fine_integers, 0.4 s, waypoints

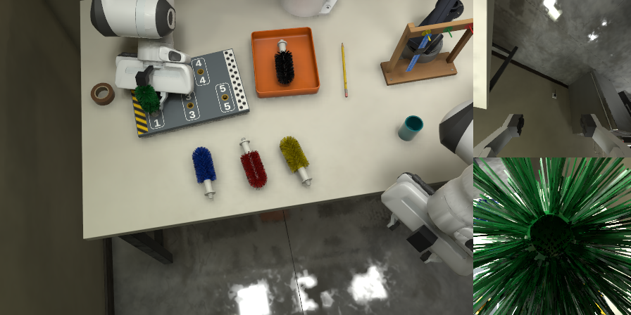R 620 -407 56, 69 49 -53, 58 -82 0, 18. L 516 263 170, 40 -9 -91, 9 99 -5, 70. Camera 826 150 1013, -23 -29 -93, -68 73 -6
61995,-40707,5648,-24022,-7615,-13206,1767,51594,26336,16989,1137,27187,-1001,7012

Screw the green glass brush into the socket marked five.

62325,-41013,5708,-21240,-11442,-11714,1530,51571,26360,17017,1159,27155,-1010,7012
